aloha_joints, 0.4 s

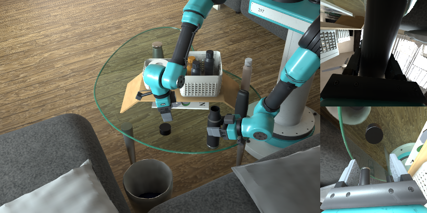R joints -4 91 46 -17 54 -124, 763 -107 123, -14 10 -99, -63 -78 0, 68. L joints 13 87 92 -68 -58 -11, 672 62 107, 48 -84 -26, 87 50 0, 51. Camera 1360 697 1031, -43 -62 -66, -79 61 -6
[0.218, 1.517, 1.611, -1.193, -1.011, -0.190, 0.55, -0.073, 1.581, 0.804, -0.290, 0.934, -2.169, 0.72]

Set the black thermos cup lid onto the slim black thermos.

[0.218, 1.519, 1.609, -1.191, -1.009, -0.193, 0.44, -0.045, 1.657, 0.834, -0.536, 0.736, -2.137, 0.72]
